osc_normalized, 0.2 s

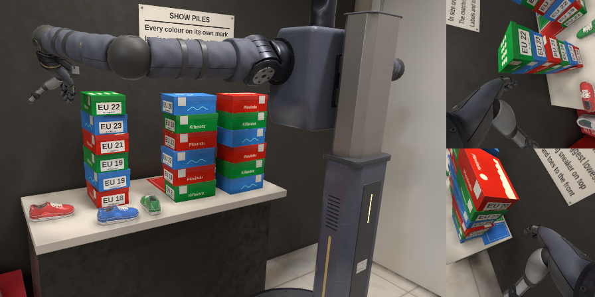R 424 -267 365, 7 -11 -99, 85 53 0, 96, tips 15 -25 116, 21 118 116, 4 120 117, -12 119 113, -27 112 96. L 520 643 374, 43 38 -82, -58 81 7, 96, tips 15 25 116, 21 -119 116, 4 -120 117, -12 -120 113, -29 -116 93. Base. Camera -664 855 508, 78 -57 -23, -58 -81 4

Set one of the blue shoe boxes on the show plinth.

[0.000, 0.000, 0.000, 0.000, 0.000, 0.000, -1.00, 0.000, 0.000, 0.000, 0.000, 0.000, 0.000, 0.000, 0.000, 0.000, 0.000, 0.000, 0.000, 0.000, 0.000, 0.000, -0.008, -0.125, 0.210, 0.006, -0.008, -0.234, -1.00, 0.000, 0.000, 0.000, 0.000, 0.000, 0.000, 0.000, 0.000, 0.000, 0.000, 0.000, 0.000, 0.000, 0.000, 0.000, 0.000, 0.000, 0.000]
